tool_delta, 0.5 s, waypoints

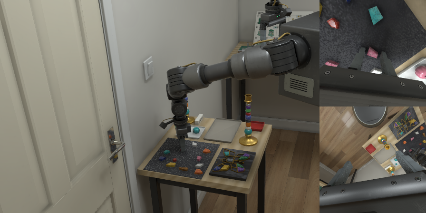R 433 504 1648, 0 100 0, -78 0 -63, 110. L 17 971 1620, 0 100 -1, -7 1 100, 38. Camera 989, -4 42 91, 100 9 0

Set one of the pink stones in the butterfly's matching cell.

R500500500500500500500 L500500500499501500481
